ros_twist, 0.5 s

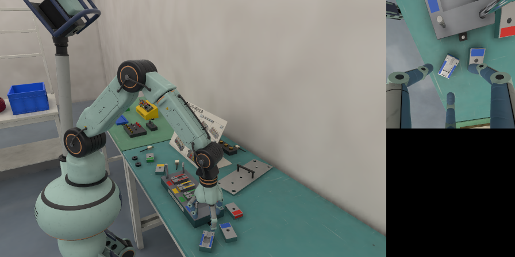R 291 -415 109, 0 1 -100, 70 -71 -1, 78, tips 0 -47 147, 40 23 146, -41 24 146. Base. Camera -96 -1035 765, 44 81 -39, 88 -48 -2

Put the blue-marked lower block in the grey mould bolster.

twist: {linear: {x: -0.004, y: -0.029, z: -0.074}, angular: {x: 0.00, y: 0.01, z: 0.07}}
gripper: {position: 0.077}
thumb: {thumb_x: 0.000, thumb_y: 0.000, thumb_z: 0.000}
index: {index_x: 0.000, index_y: 0.000, index_z: 0.000}
middle: {middle_x: 0.000, middle_y: 0.000, middle_z: 0.000}
cmd_vel: {linear: {x: 0.000, y: 0.000}, angular: {z: 0.000}}
